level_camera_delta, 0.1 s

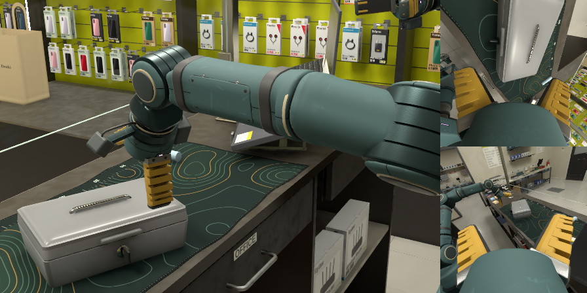R 308 132 1168, -87 11 -48, -48 5 88, 87. L -129 331 819, -28 86 43, -45 -51 73, 87. Camera 504, -1 33 94, 100 2 0

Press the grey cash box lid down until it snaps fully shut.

R500500500 L506478492500500500501
